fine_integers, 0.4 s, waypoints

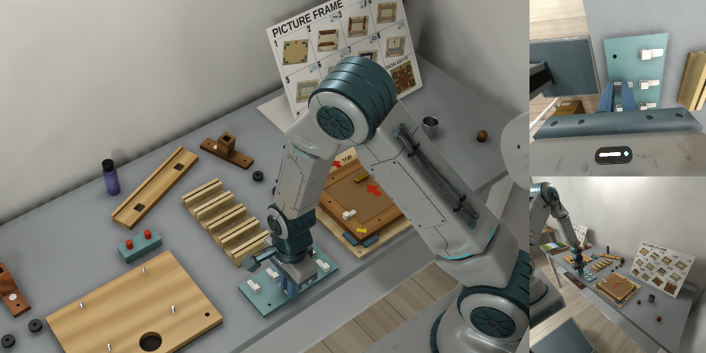R 409 132 27, 0 0 -100, 100 2 0, 11. Base. Camera -223 643 1224, 55 -40 -73, -58 -81 0
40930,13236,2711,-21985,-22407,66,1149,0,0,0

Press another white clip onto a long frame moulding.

41372,8765,6634,-21979,-22414,51,0,-8,0,-1
